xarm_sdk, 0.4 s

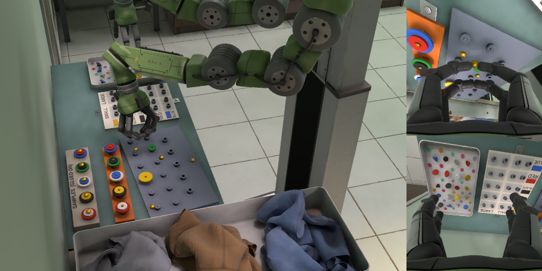R 394 -419 164, 0 0 -100, 0 100 0, 126, tips 18 -74 147, 18 74 147, -18 74 147, -18 -74 147. L 460 -74 52, -11 33 -94, -95 -32 0, 8, tips 18 12 131, 18 -12 131, -18 -6 130, -18 7 130. Base. Camera 803 1208 1174, -30 -70 -65, -92 38 0
right.set_servo_cartesian([394.4, -418.6, 163.9, 179.9, 0.0, 180.0])
right.set_gripper_position(850)
right.move_thumb(18.4, -73.9, 146.7)
right.move_index(18.4, 73.7, 146.7)
right.move_middle(-18.4, 73.7, 146.7)
right.move_ring(-18.4, -73.7, 146.7)
left.set_servo_cartesian([459.7, -74.0, 52.3, 179.8, 20.3, -71.6])
left.set_gripper_position(53)
left.move_thumb(18.4, 12.3, 131.0)
left.move_index(18.4, -11.6, 131.0)
left.move_middle(-18.4, -6.2, 130.0)
left.move_ring(-18.4, 6.6, 129.9)
base.move(0.0, 0.0, 0.0)

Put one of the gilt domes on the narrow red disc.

right.set_servo_cartesian([395.1, -418.9, 163.6, 179.9, 0.0, 180.0])
right.move_ring(-18.4, -73.6, 146.7)
left.set_servo_cartesian([534.9, -71.8, 60.1, 180.3, 20.7, -85.9])
left.set_gripper_position(0)
left.move_thumb(18.4, 7.4, 127.9)
left.move_index(18.4, -4.6, 126.9)
left.move_middle(-18.4, -1.2, 127.0)
left.move_ring(-18.4, 1.6, 126.8)
base.move(0.1, 0.0, 0.0)
